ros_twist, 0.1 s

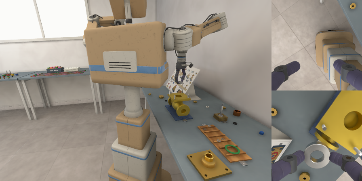R 301 -252 210, 0 1 -100, -89 45 0, 34, tips 0 -25 145, 0 26 146. L 340 225 361, 0 0 -100, 0 -100 0, 50, tips 0 33 146, 0 -33 147. Base. Camera -723 -363 504, 85 40 -34, 41 -91 -5

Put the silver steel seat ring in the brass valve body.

right_twist: {linear: {x: 0.000, y: 0.000, z: 0.000}, angular: {x: 0.00, y: 0.00, z: 0.00}}
right_gripper: {position: 0.019}
right_thumb: {thumb_x: 0.000, thumb_y: 0.000, thumb_z: 0.000}
right_index: {index_x: 0.000, index_y: 0.000, index_z: 0.000}
left_twist: {linear: {x: 0.000, y: -0.003, z: 0.000}, angular: {x: 0.00, y: 0.00, z: 0.00}}
left_gripper: {position: 0.049}
left_thumb: {thumb_x: 0.000, thumb_y: 0.000, thumb_z: 0.000}
left_index: {index_x: 0.000, index_y: 0.000, index_z: 0.000}
cmd_vel: {linear: {x: -0.210, y: -0.123}, angular: {z: 0.01}}
